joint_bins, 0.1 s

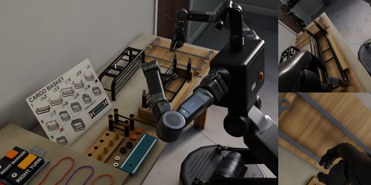R joints 97 56 -82 83 -80 88 -70, 556 -280 103, -8 77 -63, 7 -63 -78, 14, tips 15 32 125, 24 62 126, 6 61 125, -10 40 66, -21 39 59. L joints 61 87 -33 134 120 -71 -33, 325 243 181, 0 0 -100, -20 98 -1, 16, tips 15 -25 124, 15 -69 126, 6 -43 73, -10 -41 64, -22 -39 59. Torso joints 151. Base. Camera -332 1403 1180, 45 -66 -60, -83 -56 0

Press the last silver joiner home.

128 128 128 128 128 128 128 38 128 128 128 128 128 128 128 128 128 128 128 128 128 128 128 135 124 118 130 123 130 133 42 128 128 128 128 128 128 128 127 128 128 128 128 128 129 129 128 128 128 128
